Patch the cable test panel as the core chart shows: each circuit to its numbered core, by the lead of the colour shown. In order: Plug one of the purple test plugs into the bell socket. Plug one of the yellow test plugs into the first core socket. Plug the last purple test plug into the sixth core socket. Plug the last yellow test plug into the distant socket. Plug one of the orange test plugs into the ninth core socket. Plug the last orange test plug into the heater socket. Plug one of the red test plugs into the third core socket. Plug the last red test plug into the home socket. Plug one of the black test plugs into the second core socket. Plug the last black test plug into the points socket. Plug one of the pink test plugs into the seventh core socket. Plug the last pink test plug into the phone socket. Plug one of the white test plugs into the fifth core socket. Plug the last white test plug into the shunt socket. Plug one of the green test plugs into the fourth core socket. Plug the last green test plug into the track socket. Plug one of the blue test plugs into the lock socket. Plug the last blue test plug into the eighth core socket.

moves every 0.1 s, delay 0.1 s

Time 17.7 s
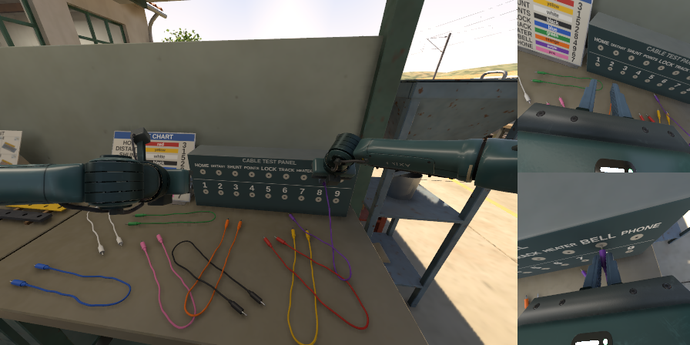C526 R554577388508575566599500488011e592525291 L451557352500547588600500500025e381524278

R502499510
R502499510
R502499512
R503499513
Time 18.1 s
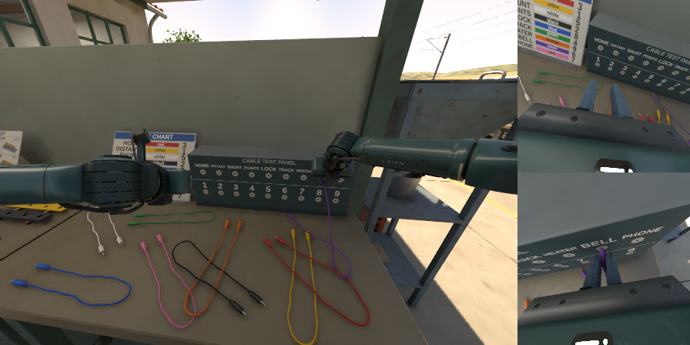C526 R554577390508576565599500488011e590526292 L451557352500547588600500500025e381524279

hold
R502500509
hold
hold
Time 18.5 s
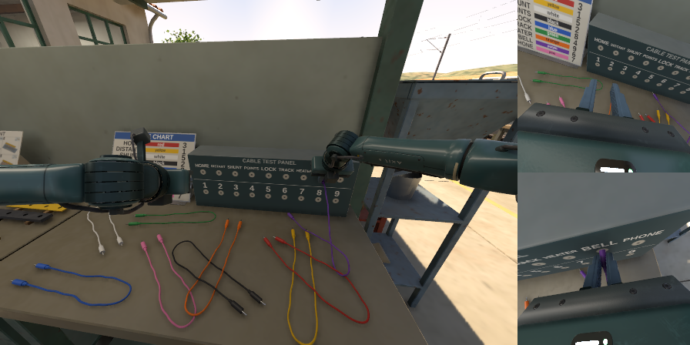C526 R554577391508576564599500488011e589527293 L451557352500547588600500500025e381524279

R502500507
R502500504
R501500502
R501500500502500500515e501495498 L502502501500500500480
L513507501498500500500
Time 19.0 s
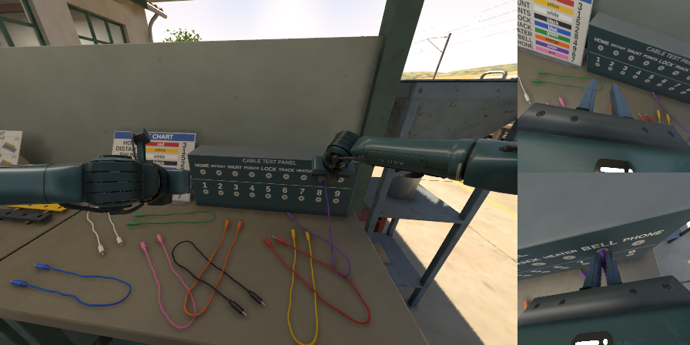C526 R554577391508576565599500488011e590526292 L451557352500547588600500500025e381524278

R500499498 L527514501496501500500
R499492489 L541521502494501500500
R499483477 L550527502493501500500e546485541
R499474464 L556530502492501500500e554488542
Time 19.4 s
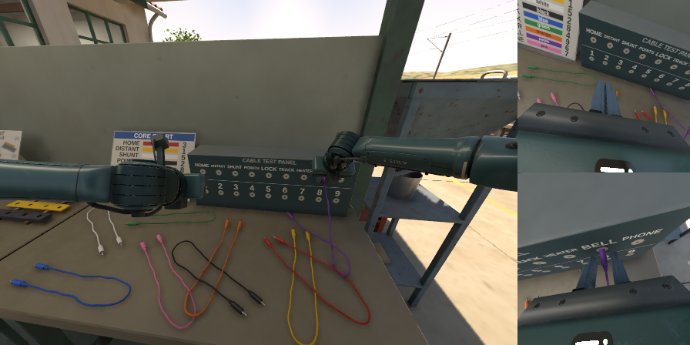C526 R554575389508575566599500488026e591524290 L460563353500551586600500499001e389521287

R504472455500499500500 L556530502492501500500e556495538
R515480451498497500500 L555529502492501500500e555502533
R525490449497495500500 L556529502491502500500e556505528
R532498449497494500500 L557528502491502500500
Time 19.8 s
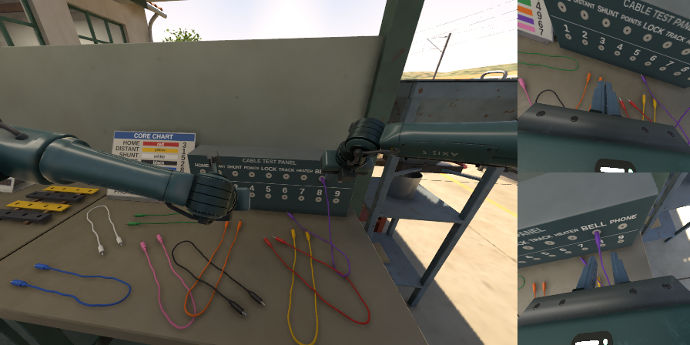C526 R556565372507575566600500490026e603516279 L484575354501561579600500498001e412519303

R534499449497494500500 L557526502492502500500
R533499450496494500500 L559520502492502500500
R533500451496494500500 L560515502491502500500
R530500456497495500500 L553520501492501500500e551514505
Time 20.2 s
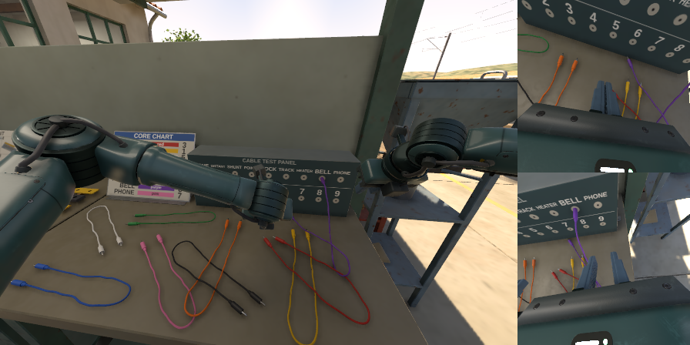C526 R570564351501577564600500499026e620519260 L508586355503571571600500496001e435524312

R525500463497496500500 L541529502494501500500
R518500473498497500500 L523535505
R512500482498498500500 L507536508499501500525
R506501491 L499529508
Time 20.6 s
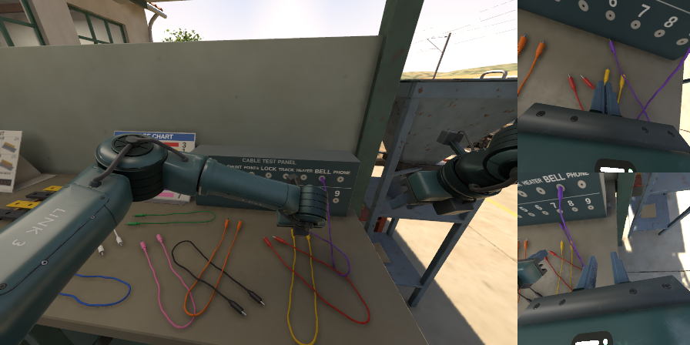C526 R580564335497579561600500505026e629527243 L526597356503577564600500495001e453531314

R502500497499499500500 L499519507
L500509504
hold
hold
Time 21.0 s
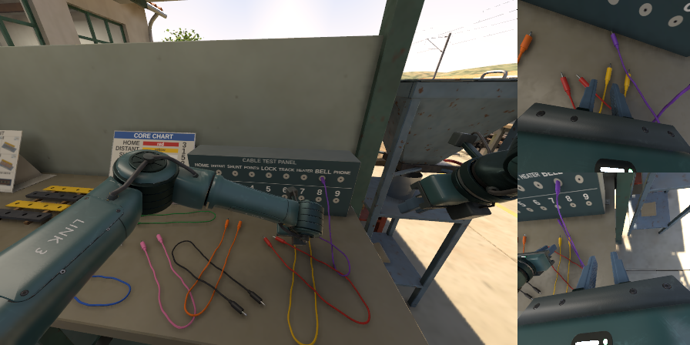C526 R582564333496580560600500506026e631529241 L526606358504577564600500494026e454537315

L501500507
L504500516
R500501500 L507503521501501500500
L507506520
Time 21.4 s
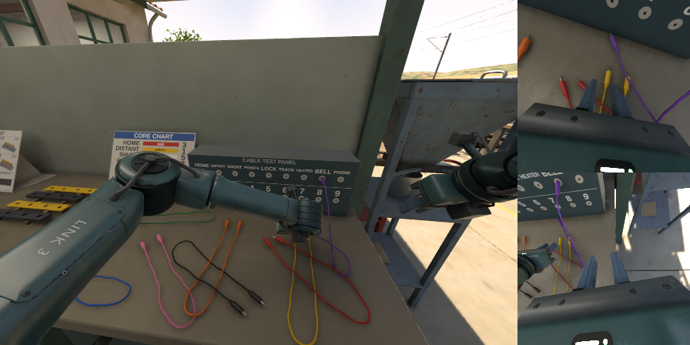C526 R582564333496580560600500506026e631529241 L527606362503577564600500494026e455538315

L504512514
L502517507
L500517502
L500513500
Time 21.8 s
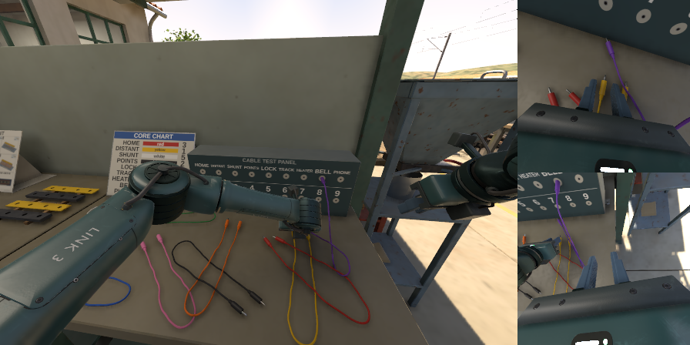C526 R582564333496580560600500506026e631529241 L529611368504576564600500493026e458543314

L500507500
hold
hold
hold
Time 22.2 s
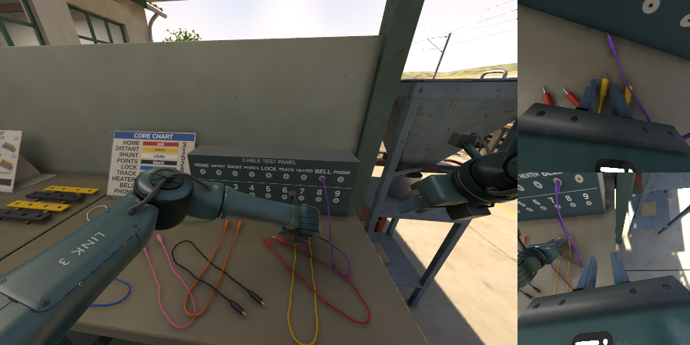C526 R582564333496580560600500506026e631529241 L529614368504576565600500493026e459545314

hold
L500502500
L500503500
L500504500
L500504500
L500504500
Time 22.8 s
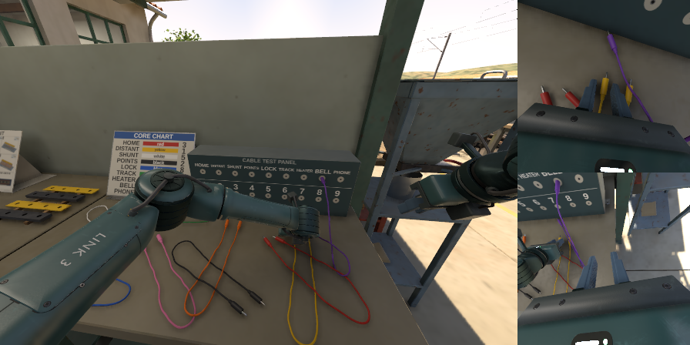C526 R582564333496580560600500506026e631529241 L529616368504576564600500493026e459545315

L500503500
L500503500
L500503500
L500504500
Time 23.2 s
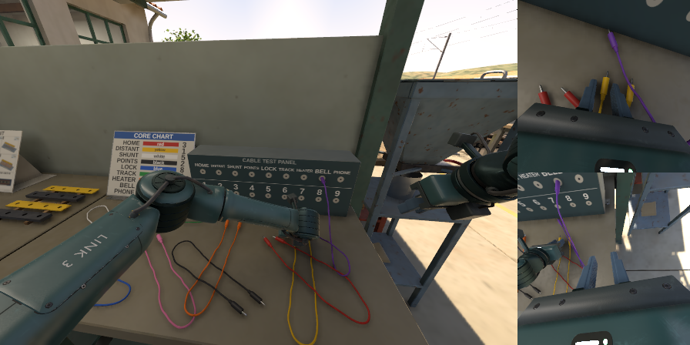C526 R582564333496580560600500506026e631529241 L529617368504576565600500493026e459546315

L500500500
hold
hold
hold
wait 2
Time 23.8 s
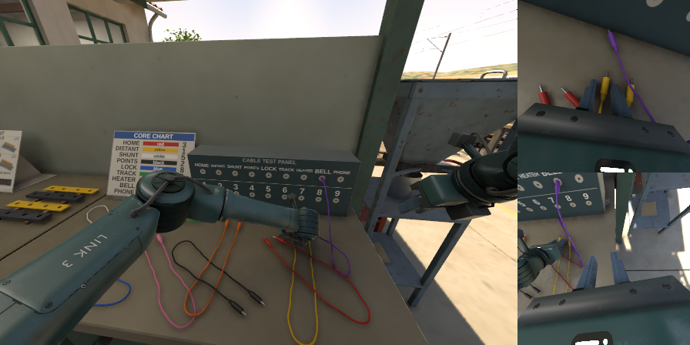C526 R582564333496580560600500506026e631529241 L529617368504576565600500493026e459546315

L500501500
L500502500
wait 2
L500502500500501500474
hold
L499502500499500500500
hold
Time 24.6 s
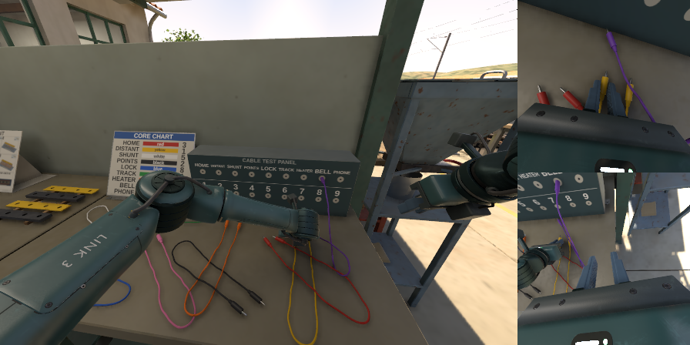C526 R582564333496580560600500506026e631529241 L529617368505576565600500492011e459546315

hold
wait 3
L498497491
L497490481500499501500
L498477470
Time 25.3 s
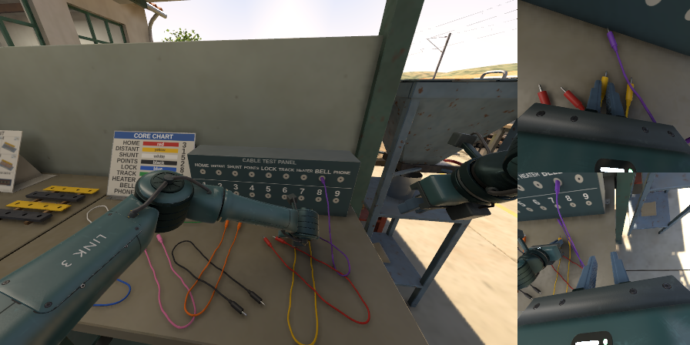C526 R582564333496580560600500506026e631529241 L528617366505576564600500493010e458546315

L497466464
L497454472
L494447485
L479454500e474471497
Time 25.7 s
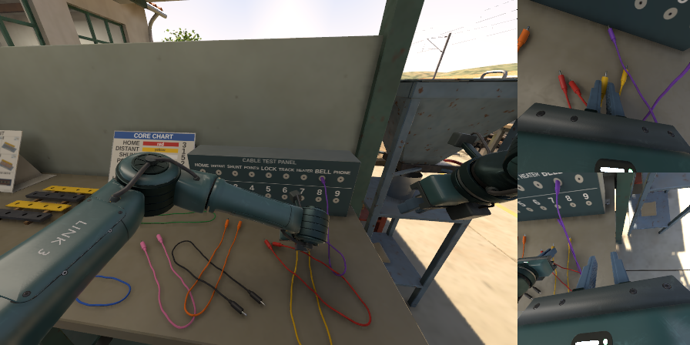C526 R582564333496580560600500506026e631529241 L527603354505576565600500493010e454536315

L461467511500501500500e458476497
L448484517e448488497
L443496519e446496495
L441501520e446500492
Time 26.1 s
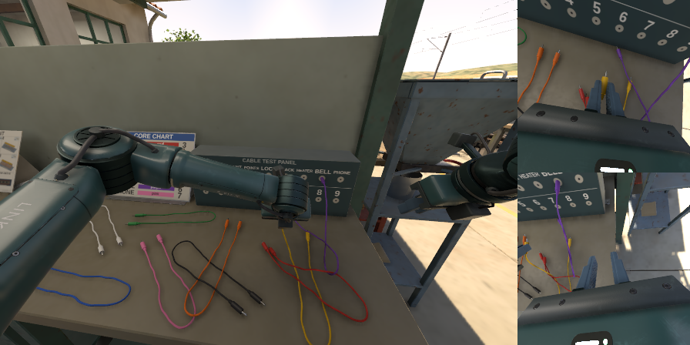C526 R582564333496580560600500506026e631529241 L513589357505576565600500492010e439527313

L441501520501501500500e446501488
L442500519
L441500520
L442500520
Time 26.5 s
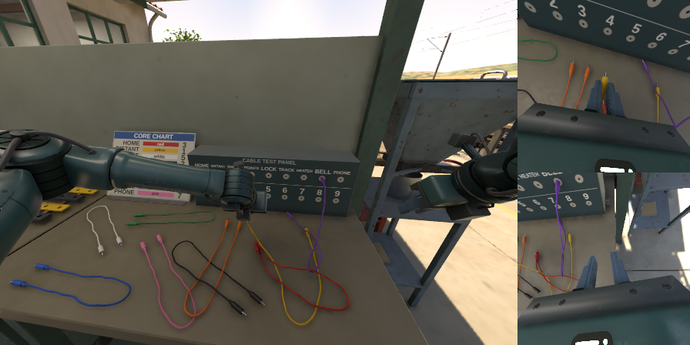C526 R582564333496580560600500506026e631529241 L489589365506575566600500491010e416528308

L441501520500501500500e457506477
L442504519e461506476
L441508519501501500500e466509477
L443512520e471512479
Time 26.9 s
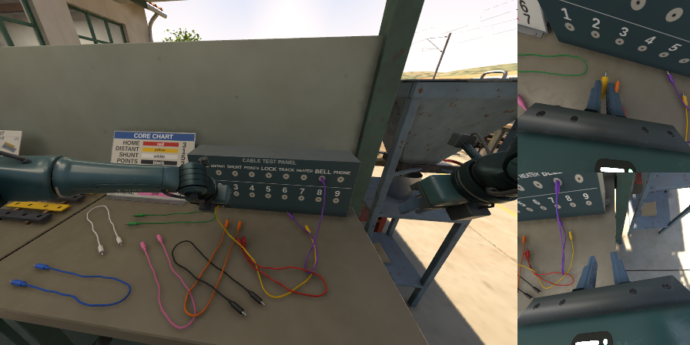C526 R582564333496580560600500506026e631529241 L464590373506575565600500490010e398531299

L448515521e479512484
L460517525501500500500e491511494
L475517528
L490513525
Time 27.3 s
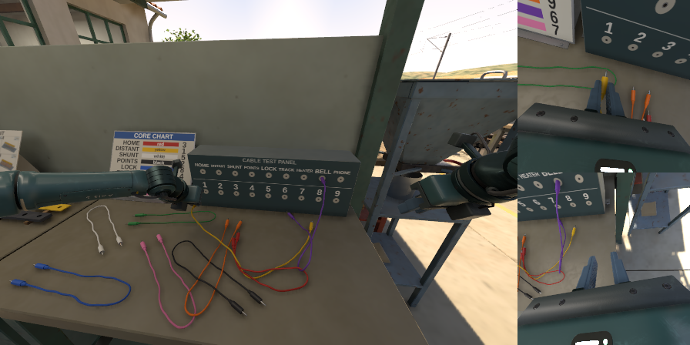C526 R582564333496580560600500506026e631529241 L443596382507575566599500490010e389535293

L498508518
L501503510
hold
hold
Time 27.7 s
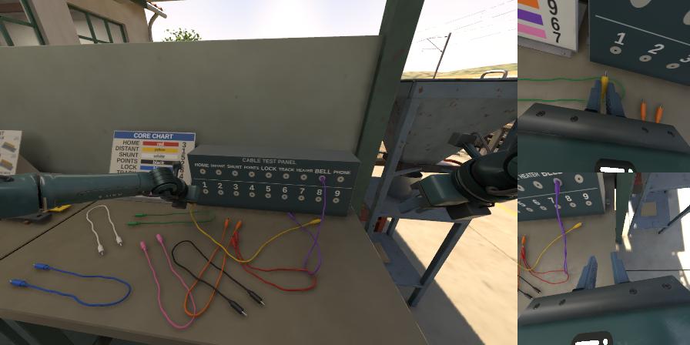C526 R582564333496580560600500506026e631529241 L440600390507575566599500489010e392537296

hold
hold
L505500508500502500500
L509500516500503500500
L510500520
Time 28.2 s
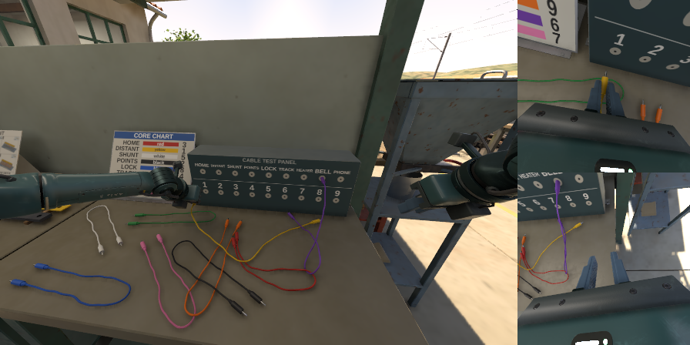C526 R582564333496580560600500506026e631529241 L441600391507574566599500489010e393538297

L507500519
L503500514
L502500511
L501500508
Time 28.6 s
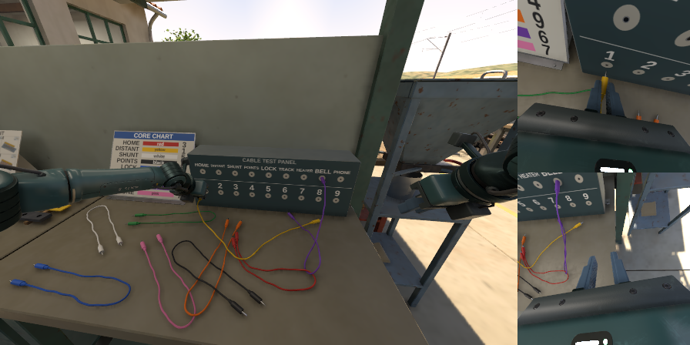C526 R582564333496580560600500506026e631529241 L444600398508575566599500487010e399539302

L501500506
L501500505
L501500505e505498503
hold
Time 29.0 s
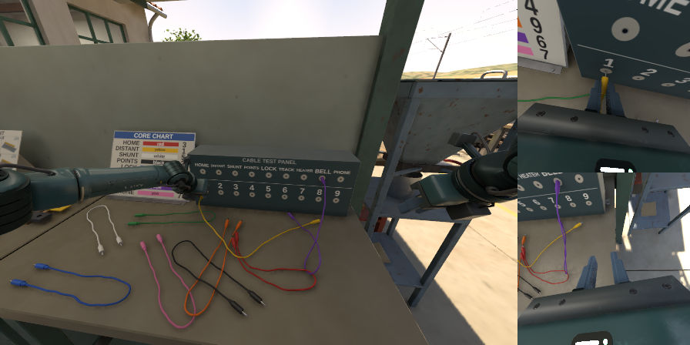C526 R582564333496580560600500506026e631529241 L444600401508575566599501487010e401539303

L501500502
hold
hold
L501500505
L502500508
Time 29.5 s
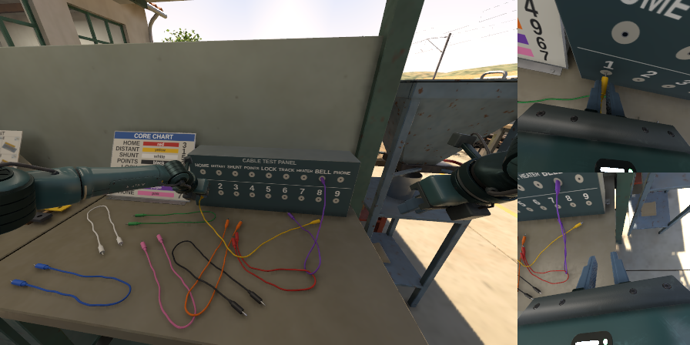C526 R582564333496580560600500506026e631529241 L444600402508575566599501487010e402539304

L502500510
L503499510
L503500512
L503500512
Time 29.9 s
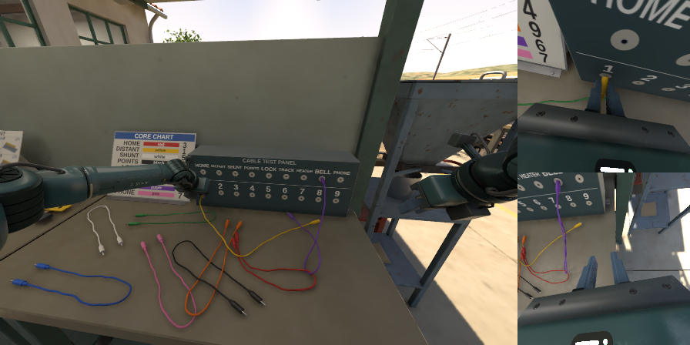C526 R582564333496580560600500506026e631529241 L444600404508575565599501487010e404540306

L502500510
hold
hold
R488509501500499500481 L502500507
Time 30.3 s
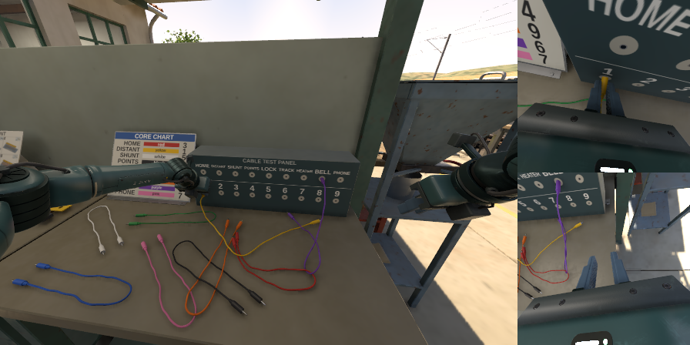C526 R582564333496580560600500506026e631529242 L444600405508576564599501487010e405540307

R473518501500498500500 L502500504
R460526505501496500500 L501500501
R454529511501495500500 L501500499502501499516
R452528521501495500500e479487545
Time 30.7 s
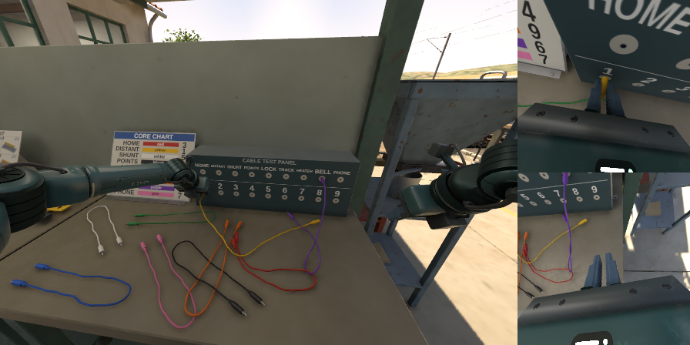C526 R572570333495579561600500509004e629528247 L444600404508575565599501487010e404540305

R453523532502495501500e471488551 L500499497
R455512540502495501500e467490550 L498493489
R457502545502495500500e463492548 L496484479500500499500
R460495548502496500500e461494543 L496474467
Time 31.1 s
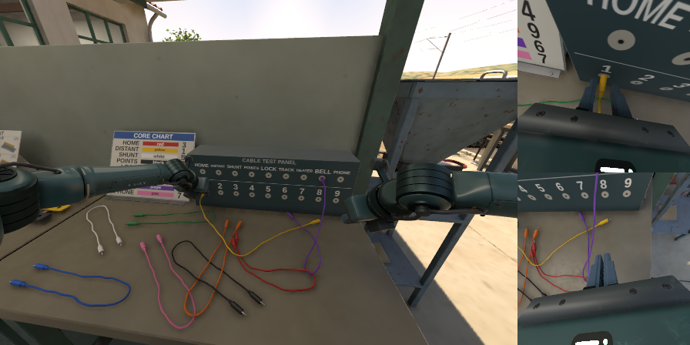C526 R552580345490578561599500516003e618523266 L444599402509575566599500487026e402539303

R462496550501496500500e461499539 L496470459
R468505551501496501500e462507536 L498468453498502500500
R474519549501497501500e465516533 L499469451497504501500
R487536538e474523526 L500470451497506501500
